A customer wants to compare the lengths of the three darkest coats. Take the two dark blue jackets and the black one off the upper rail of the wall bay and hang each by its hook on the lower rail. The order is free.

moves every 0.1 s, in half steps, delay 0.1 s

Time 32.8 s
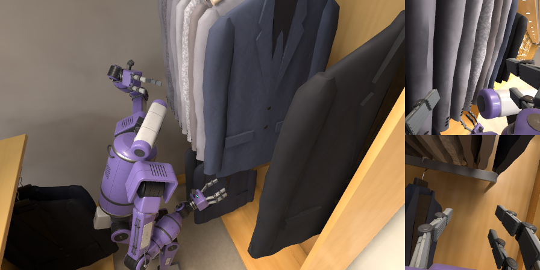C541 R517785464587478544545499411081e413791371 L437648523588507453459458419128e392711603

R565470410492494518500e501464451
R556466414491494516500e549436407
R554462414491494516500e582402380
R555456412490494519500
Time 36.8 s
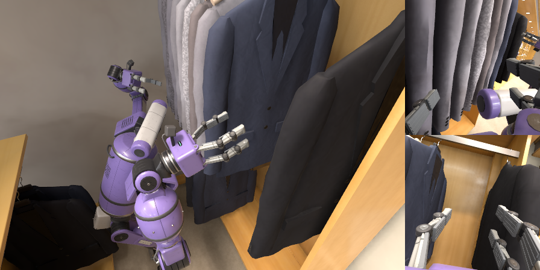C541 R515595372588470536538499407084e469697336 L437648523588507453459458419128e392710603

R502450418510502479500
R518454415507502485500
R530456414506502487500
R533462422505502490500
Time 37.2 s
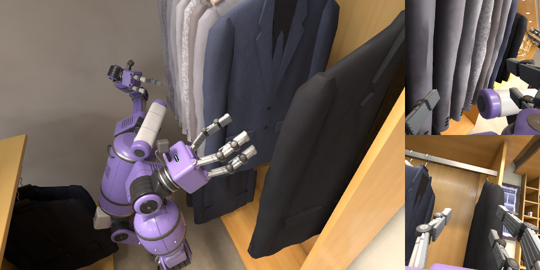C541 R516584353584456533536500407084e470696337 L437648523588507453459458419128e392710603

R530468431504502492500
R522476449504502494500
R515484467502502495500
R509490484
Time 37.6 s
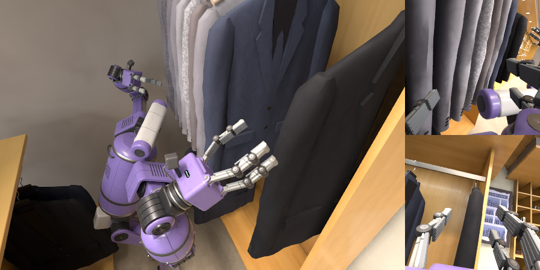C541 R522578340581451531536500407084e473691340 L437648523588507453459458419128e392710603

hold
Re505500502
hold
hold
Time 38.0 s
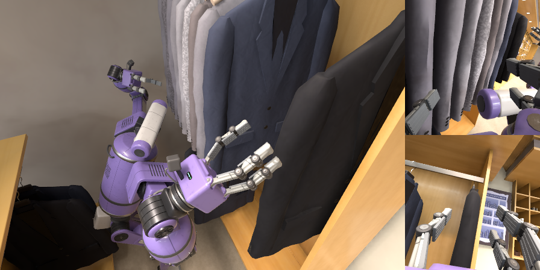C541 R523577339581450531535500406084e474690340 L437648523588507453459458419128e392710603

R510500505
R522500509
R542498515
R556496520
